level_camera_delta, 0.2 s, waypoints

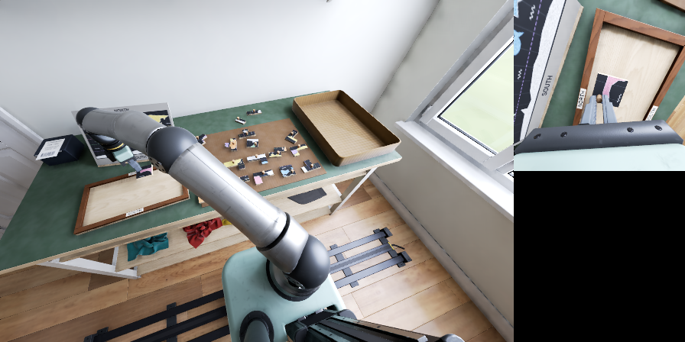R -483 544 423, 0 100 0, 66 0 -75, 10. Base. Camera 631, 0 80 59, 100 0 0

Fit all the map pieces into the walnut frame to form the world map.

R500500500500500500490 B499506500
